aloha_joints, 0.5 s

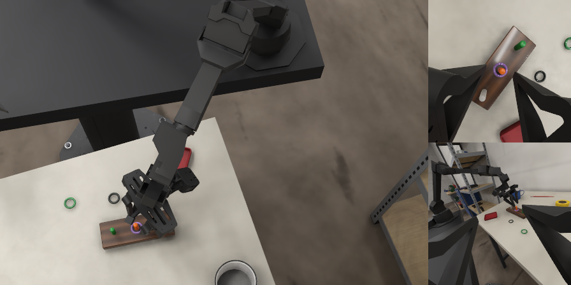R joints 45 -13 156 160 51 11, 283 -172 194, 50 87 -6, 87 -50 1, 66. L joints 37 40 65 13 57 146, 511 84 63, 14 -34 -93, -91 -40 1, 41. Camera 890 172 1339, -39 8 -92, 19 98 1
[0.643, 0.703, 1.129, 0.226, 0.999, 2.540, 0.62, 0.784, -0.223, 2.719, 2.800, 0.896, 0.190, 1.00]

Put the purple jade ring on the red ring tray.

[0.649, 0.735, 1.187, 0.248, 0.900, 2.507, 0.62, 0.784, -0.223, 2.719, 2.800, 0.896, 0.190, 1.00]
